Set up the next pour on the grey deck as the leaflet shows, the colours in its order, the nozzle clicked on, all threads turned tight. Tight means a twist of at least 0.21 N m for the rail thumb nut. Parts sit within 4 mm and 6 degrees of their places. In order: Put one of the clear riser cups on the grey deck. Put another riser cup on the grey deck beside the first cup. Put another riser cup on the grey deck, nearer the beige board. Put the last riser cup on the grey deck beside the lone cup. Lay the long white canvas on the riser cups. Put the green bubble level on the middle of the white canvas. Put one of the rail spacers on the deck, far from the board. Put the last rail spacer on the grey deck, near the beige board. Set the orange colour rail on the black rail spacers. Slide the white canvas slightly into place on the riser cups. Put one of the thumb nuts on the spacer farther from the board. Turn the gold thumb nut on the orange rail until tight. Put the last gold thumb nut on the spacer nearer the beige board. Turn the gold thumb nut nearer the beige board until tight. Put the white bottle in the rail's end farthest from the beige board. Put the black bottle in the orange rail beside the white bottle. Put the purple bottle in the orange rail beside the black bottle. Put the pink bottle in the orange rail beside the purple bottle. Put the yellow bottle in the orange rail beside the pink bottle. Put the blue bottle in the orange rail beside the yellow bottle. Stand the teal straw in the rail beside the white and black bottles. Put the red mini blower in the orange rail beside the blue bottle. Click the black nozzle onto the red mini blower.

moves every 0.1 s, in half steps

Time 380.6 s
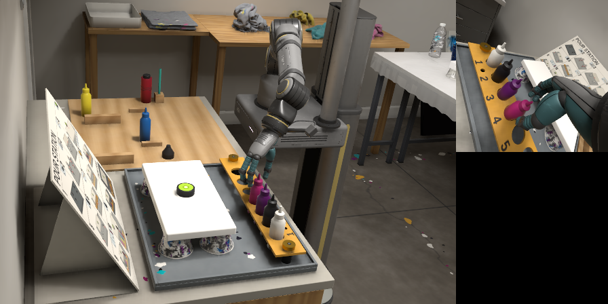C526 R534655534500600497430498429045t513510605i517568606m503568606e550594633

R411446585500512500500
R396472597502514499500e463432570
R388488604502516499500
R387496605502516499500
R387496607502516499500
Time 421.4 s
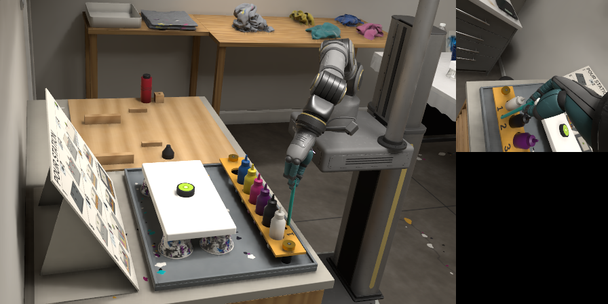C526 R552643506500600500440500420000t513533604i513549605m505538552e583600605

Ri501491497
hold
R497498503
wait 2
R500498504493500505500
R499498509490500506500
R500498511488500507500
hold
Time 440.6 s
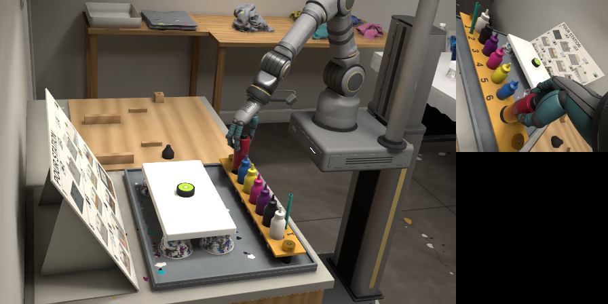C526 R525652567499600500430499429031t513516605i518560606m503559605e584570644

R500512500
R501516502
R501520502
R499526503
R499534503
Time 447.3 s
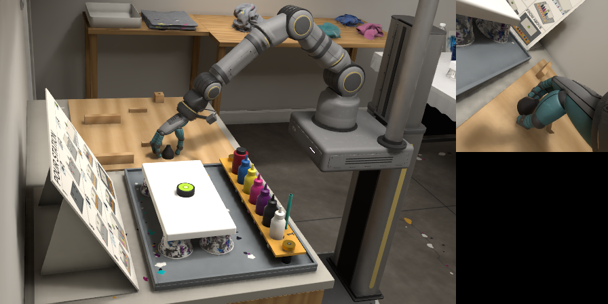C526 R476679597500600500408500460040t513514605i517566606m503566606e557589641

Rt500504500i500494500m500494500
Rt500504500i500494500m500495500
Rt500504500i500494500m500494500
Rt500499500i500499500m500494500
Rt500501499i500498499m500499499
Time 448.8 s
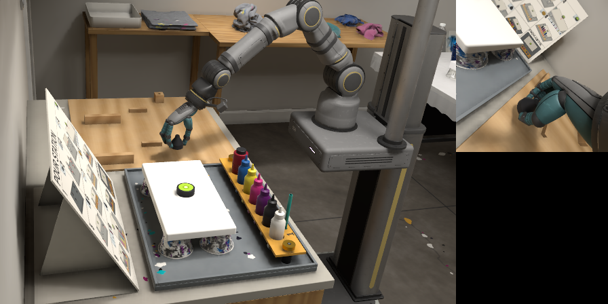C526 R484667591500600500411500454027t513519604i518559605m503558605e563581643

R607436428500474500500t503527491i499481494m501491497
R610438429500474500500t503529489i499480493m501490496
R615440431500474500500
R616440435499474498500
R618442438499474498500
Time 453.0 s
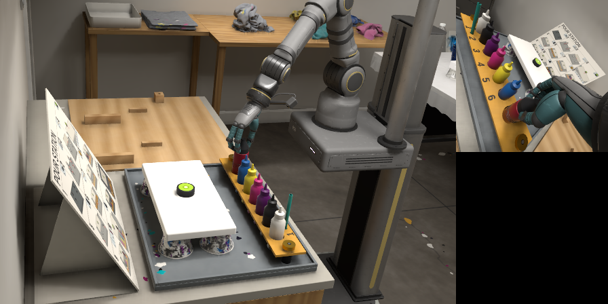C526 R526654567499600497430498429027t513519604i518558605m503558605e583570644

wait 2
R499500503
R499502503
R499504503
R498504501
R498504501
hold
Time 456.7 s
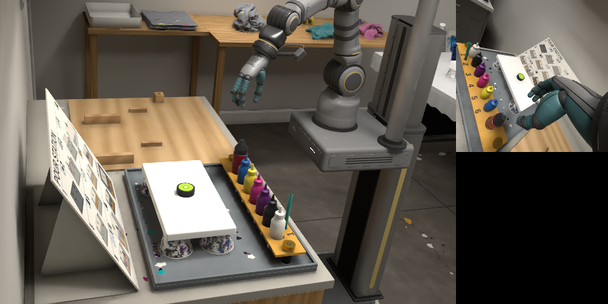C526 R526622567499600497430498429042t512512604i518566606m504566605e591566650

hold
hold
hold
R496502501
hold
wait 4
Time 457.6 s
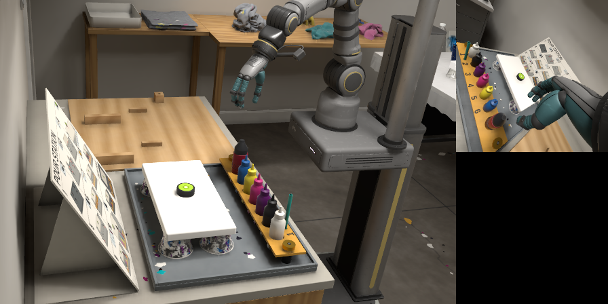C526 R526623567499600497430498429042t512512604i518566606m504566605e591566650

hold
hold
R499498503
hold
hold
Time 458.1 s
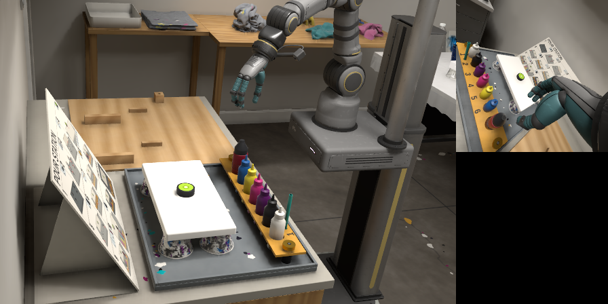C526 R526623567499600497430498429042t512512604i518566606m504566605e591566650

done
